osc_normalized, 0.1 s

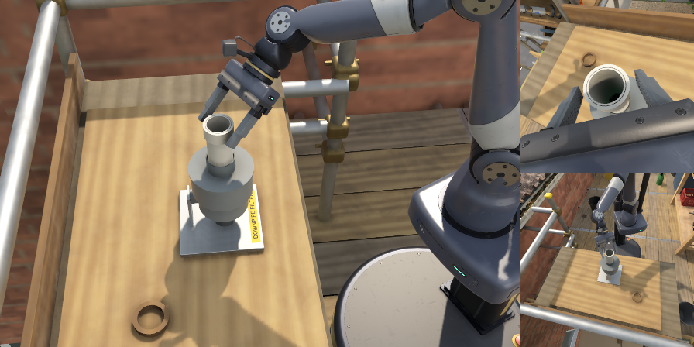R 518 -290 303, 74 12 -66, 16 -99 0, 78. Base. Camera 854 437 1098, -33 -56 -76, -86 50 0

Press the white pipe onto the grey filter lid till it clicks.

[0.000, 0.000, 0.000, 0.000, 0.000, 0.000, -0.41, 0.000, 0.000, 0.000]
